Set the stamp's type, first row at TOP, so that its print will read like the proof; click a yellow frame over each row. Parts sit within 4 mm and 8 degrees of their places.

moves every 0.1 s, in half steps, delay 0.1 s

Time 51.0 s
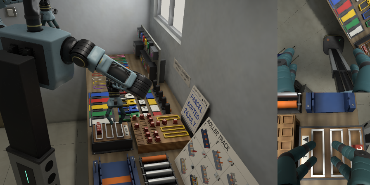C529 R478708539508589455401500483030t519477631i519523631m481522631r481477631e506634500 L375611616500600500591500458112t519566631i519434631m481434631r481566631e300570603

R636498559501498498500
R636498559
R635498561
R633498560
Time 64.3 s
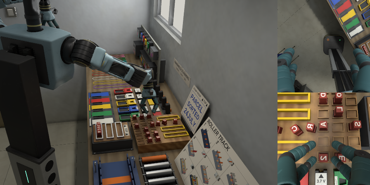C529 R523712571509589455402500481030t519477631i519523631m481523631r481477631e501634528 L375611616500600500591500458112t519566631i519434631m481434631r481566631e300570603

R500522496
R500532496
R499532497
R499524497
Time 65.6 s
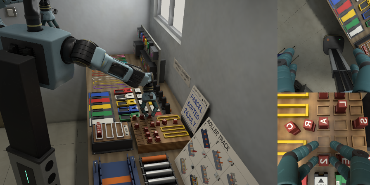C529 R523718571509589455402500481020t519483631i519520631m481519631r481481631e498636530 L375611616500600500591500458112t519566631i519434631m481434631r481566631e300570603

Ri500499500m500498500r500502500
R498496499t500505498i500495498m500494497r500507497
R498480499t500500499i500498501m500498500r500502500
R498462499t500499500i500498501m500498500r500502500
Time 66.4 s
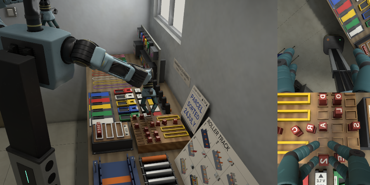C529 R522710571509589455402500481014t519485631i519515631m481517632r481483632e501634526 L375611616500600500591500458112t519566631i519434631m481434631r481566631e300570603

R411478426
R393490413499502502500r500504499
R382496403r500505499
R377498401m500495499
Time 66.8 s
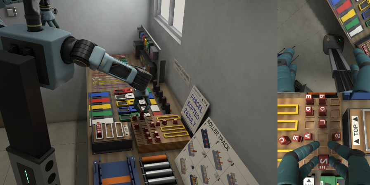C529 R510706561509589456402501481014t519485631i519515631m481516632r481483632e506632514 L375611616500600500591500458112t519566631i519434631m481434631r481566631e300570603

R375498400r500505498
R375498400r500505498
R375500400
R375500400m500494498r500506498
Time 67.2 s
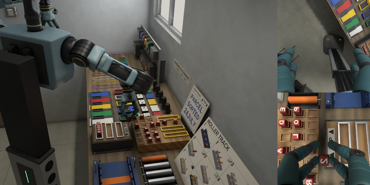C529 R492706546509589456402501481014t519485631i519515631m481517632r481484631e507630503 L375611616500600500591500458112t519566631i519434631m481434631r481566631e300570603

R376500398
R375500400
R377500401499502502500
R383500406m500493497
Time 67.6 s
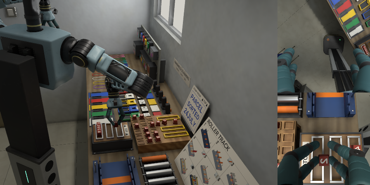C529 R473706531509589456402501481014t519485631i519515631m481516632r481484631e507630496 L375611616500600500591500458112t519566631i519434631m481434631r481566631e300570603

R397506419
R414514434r500507498
R440524458
R465530476
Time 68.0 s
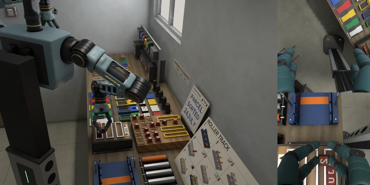C529 R458707519509589455402500482014t519485631i519515631m481516631r481484631e504633492 L375611616500600500591500458112t519566631i519434631m481434631r481566631e300570603

R483524489m500493497
Rr500508497
hold
Rm500492498
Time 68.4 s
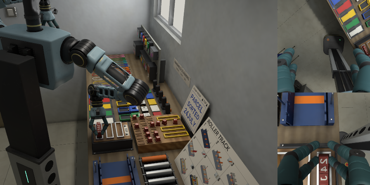C529 R455711517508589455402500482014t519485631i519515631m481516631r481484631e502637492 L375611616500600500591500458112t519566631i519434631m481434631r481566631e300570603

hold
Rr500508497
hold
hold
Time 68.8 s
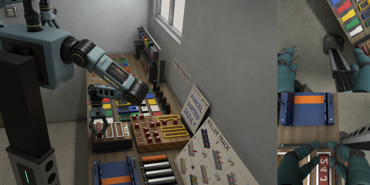C529 R455711517508589455402500482014t519485631i519515631m481516631r481484631e502637492 L375611616500600500591500458112t519566631i519434631m481434631r481566631e300570603

R502502501500498509500m500491497
R504504502498498517500
R506506501498498519500r500509497
R506508501498500517500
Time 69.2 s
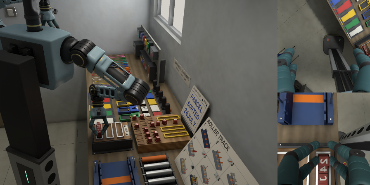C529 R455711518504589455402495482014t519485631i519515631m481516631r481484631e503636492 L375611616500600500591500458112t519566631i519434631m481434631r481566631e300570603

R506508501499500511500m500490497
R506510501
R501510498500500496500
R497512496502500487500
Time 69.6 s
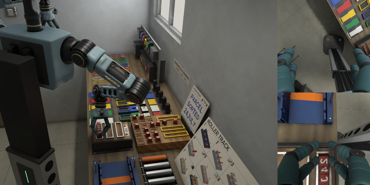C529 R456713518499589454402489481014t519485631i519515631m481516631r481484631e504634491 L375611616500600500591500458112t519566631i519434631m481434631r481566631e300570603

R493512497503500484500
R491514496504500482500
R493512497503500484500m500489496r500510497
R495508497
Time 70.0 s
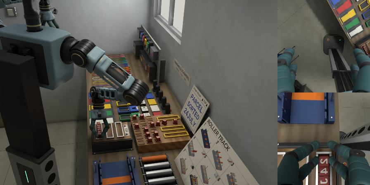C529 R455715518506589455402497481014t519485631i519515631m481516631r481484631e502637492 L375611616500600500591500458112t519566631i519434631m481434631r481566631e300570603

hold
hold
hold
Rm500489496
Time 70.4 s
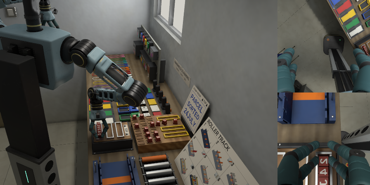C529 R455715518509589456402501481014t519485631i519515631m481516631r481484631e501639493 L375611616500600500591500458112t519566631i519434631m481434631r481566631e300570603

Rr500511496
Rt500495500i500505500m500494497r500506497
Rt500492500i500508500m500498497r500502497
Rm500500497r500500497
Rm500501498r500499498
Rm500502499r500499499
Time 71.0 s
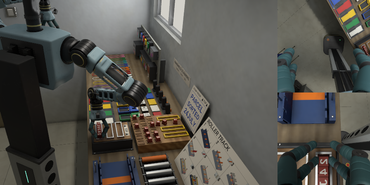C529 R455716518509589456402501481026t519478631i519521631m481517630r481483630e501639493 L375611616500600500591500458112t519566631i519434631m481434631r481566631e300570603

Rm500502500r500498500
R499498497m500503501r500497501
R499484497m500504502r500496502
R501470498m500504502r500496502
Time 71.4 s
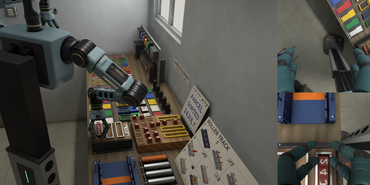C529 R455715518509589456402501481030t519477631i519523631m481519629r481481629e501639493 L375611616500600500591500458112t519566631i519434631m481434631r481566631e300570603

R513458500499500502500r500497501
R530458503
R565468507m500501500
R597480511500500500500m500501500
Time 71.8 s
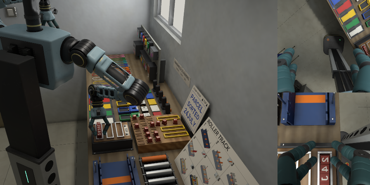C529 R456710518509589456402500481030t519477631i519523631m481522631r481478631e503636492 L375611616500600500591500458112t519566631i519434631m481434631r481566631e300570603

R624490515
R636496517
R642498518
R644498519
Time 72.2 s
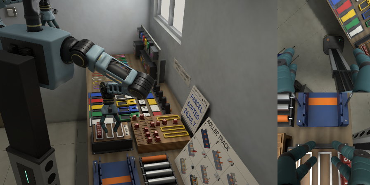C529 R472708520508589455402500481030t519477631i519523631m481523631r481477631e508626489 L375611616500600500591500458112t519566631i519434631m481434631r481566631e300570603

R644498519
R644498519
R645498517
R645498517
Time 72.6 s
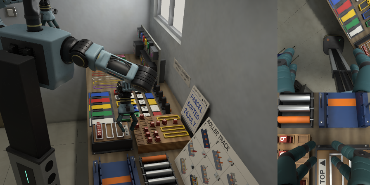C529 R494708523508589455402499481030t519477631i519523631m481523631r481477631e510618487 L375611616500600500591500458112t519566631i519434631m481434631r481566631e300570603

R642498518
R636500517
R622504515
R603512512
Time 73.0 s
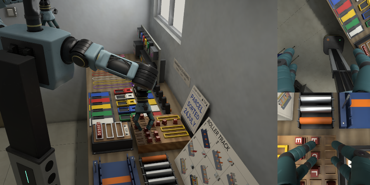C529 R516708526508589455402499482030t519477631i519523631m481523631r481477631e511616488 L375611616500600500591500458112t519566631i519434631m481434631r481566631e300570603

R572520508
R544524506
R521520502
hold
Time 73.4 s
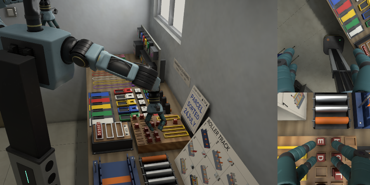C529 R530711528508589455402499482030t519477631i519523631m481523631r481477631e511619490 L375611616500600500591500458112t519566631i519434631m481434631r481566631e300570603

hold
hold
hold
R497510501
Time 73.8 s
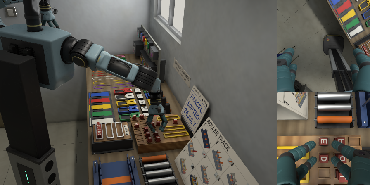C529 R532712528509589455402500481030t519477631i519523631m481523631r481477631e511620491 L375611616500600500591500458112t519566631i519434631m481434631r481566631e300570603

R497522501
R497530501
R497532501
R498524499
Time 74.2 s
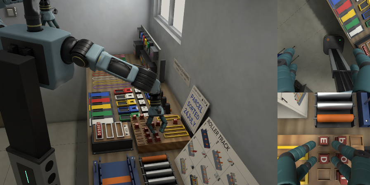C529 R532715528509589455402500481030t519477631i519523631m481523631r481477631e510622492 L375611616500600500591500458112t519566631i519434631m481434631r481566631e300570603

hold
R496506498500500500500
hold
hold
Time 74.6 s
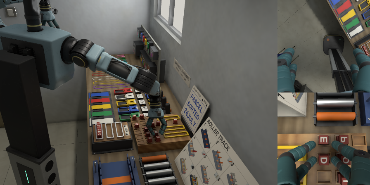C529 R531718528508589455402500481030t519477631i519523631m481523631r481477631e510624493 L375611616500600500591500458112t519566631i519434631m481434631r481566631e300570603

hold
Rt500505500i500495500m500495500r500505500
hold
Rt500505500i500495500m500495500r500505500
Rt500505500i500495500m500495500r500505500
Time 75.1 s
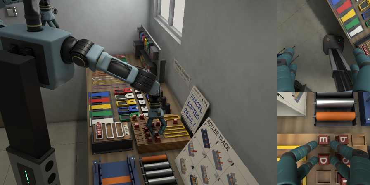C529 R531718528508589455402500481022t519481631i519519631m481519631r481481631e509624493 L375611616500600500591500458112t519566631i519434631m481434631r481566631e300570603

Rt500509497i500487495m500487495r500513495
Rt500502500i500497500m500497500r500503500
R498496499t500508496i500487494m500485494r500514494
R498480499t500513493i500480489m500474487r500526487
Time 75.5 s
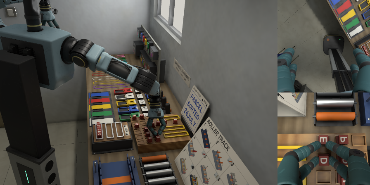C529 R531718528508589455402500481008t519487630i519512629m481516631r481484631e509624493 L375611616500600500591500458112t519566631i519434631m481434631r481566631e300570603

R498460499t500498501i500504502m500499500r500501500
R490444502
R473440505r500501501
R440452513m500498500
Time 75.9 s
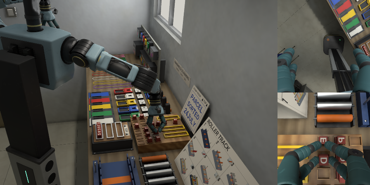C529 R531713528509589455402500481008t519487630i519511630m481517631r481483631e510621492 L375611616500600500591500458112t519566631i519434631m481434631r481566631e300570603

R407470522r500503500
R377486529m500497500e499508511
R360494532r500503499
R351496537m500496499r500504499
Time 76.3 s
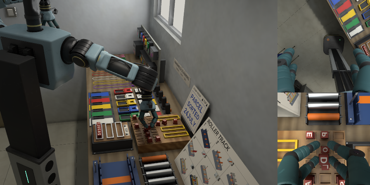C529 R518708532509589455402500481013t519485631i519515631m481517632r481483632e511619491 L375611616500600500591500458112t519566631i519434631m481434631r481566631e300570603

R347498537
R345498536
R345498536m500496499
R347498535m500495498r500505498
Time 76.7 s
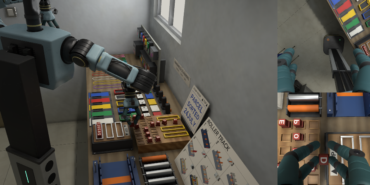C529 R495708537509589455402500481013t519485631i519515631m481517632r481483632e509625495 L375611616500600500591500458112t519566631i519434631m481434631r481566631e300570603

R353500533
R367502531
R388506526m500495498r500505498
R418514518
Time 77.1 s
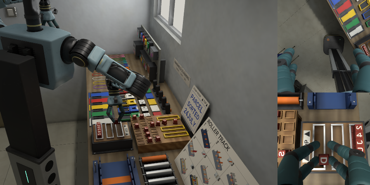C529 R473708543509589455402500481013t519485631i519515631m481516631r481484632e504635503 L375611616500600500591500458112t519566631i519434631m481434631r481566631e300570603

R448522511m500494498r500506498
R471520504
hold
hold
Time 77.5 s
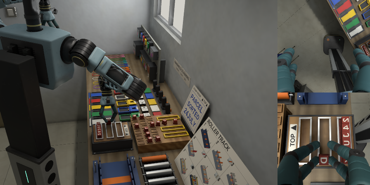C529 R464711545509589455402500481013t519485631i519515631m481516631r481484631e500641508 L375611616500600500591500458112t519566631i519434631m481434631r481566631e300570603

Rm500493498
Rr500507497
hold
hold
R503502499498500508500
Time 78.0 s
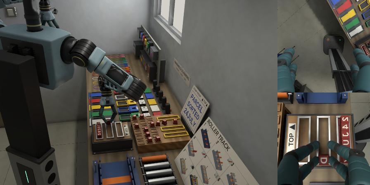C529 R464711545508589455402500481013t519485631i519515631m481516631r481484631e500642508 L375611616500600500591500458112t519566631i519434631m481434631r481566631e300570603

R504504500497500516500m500492498r500507498
R504506500495500520500
R504506500496500518500m500492497
R506508501m500492497r500508498
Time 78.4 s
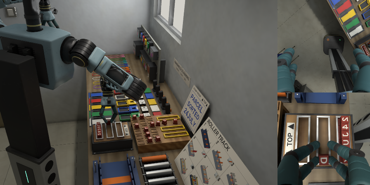C529 R464712545503589454402494482013t519485631i519515631m481516632r481484631e500641507 L375611616500600500591500458112t519566631i519434631m481434631r481566631e300570603

R506508501
R502510501502500496500m500492497
R496512498503500488500r500509497
R492512498504500482500
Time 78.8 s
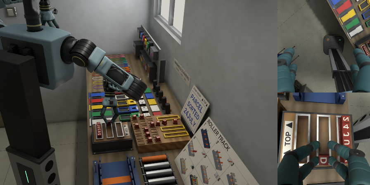C529 R465713545499588453402489482013t519485631i519515631m481516631r481484631e500641507 L375611616500600500591500458112t519566631i519434631m481434631r481566631e300570603

R490512497504500482500r500509497
R492512498503500484500m500491497
hold
hold
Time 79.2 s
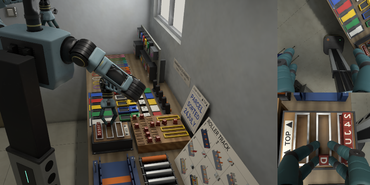C529 R464715545507589455402498482013t519485631i519515631m481516631r481484631e499643509 L375611616500600500591500458112t519566631i519434631m481434631r481566631e300570603

R498500499502500496500
hold
Rm500490497r500510497
hold
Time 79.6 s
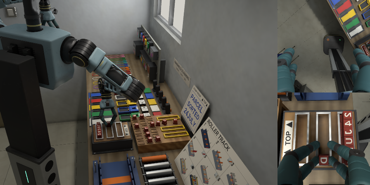C529 R464715545509589455402501482013t519485631i519515631m481516631r481484631e498643509 L375611616500600500591500458112t519566631i519434631m481434631r481566631e300570603

Rt500492500i500508500m500499497r500501497
Rm500500497r500500497
Rt500493500m500501497r500499497
R499500497m500502499r500498499
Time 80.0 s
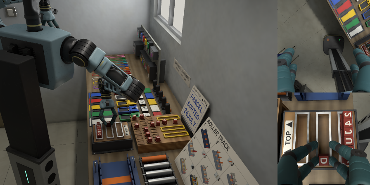C529 R464716546509589455402501482023t519480631i519519631m481517630r481483630e498643509 L375611616500600500591500458112t519566631i519434631m481434631r481566631e300570603

Rm500503500r500497500
Rm500504501r500496501
R499494497m500504502r500496502
R501478498499500502500r500496502
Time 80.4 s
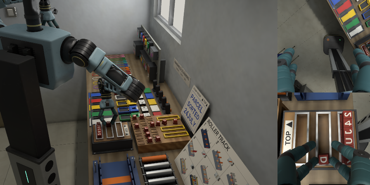C529 R464716546509589455402501482029t519477631i519523631m481519629r481481629e498643509 L375611616500600500591500458112t519566631i519434631m481434631r481566631e300570603

R506464501m500502501
R517456506
R537462516m500501500
R567472530
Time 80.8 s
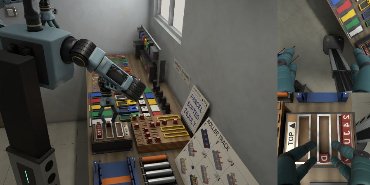C529 R465712546509589455402500482029t519477631i519523631m481522631r481477631e499642509 L375611616500600500591500458112t519566631i519434631m481434631r481566631e300570603

R594484545
R613492555
R624498560
R626498561
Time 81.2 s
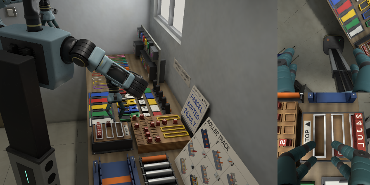C529 R477708552509589455402500482029t519477631i519523631m481523631r481477631e502638510 L375611616500600500591500458112t519566631i519434631m481434631r481566631e300570603

R626498561
R624498560
R615502556
R601508549
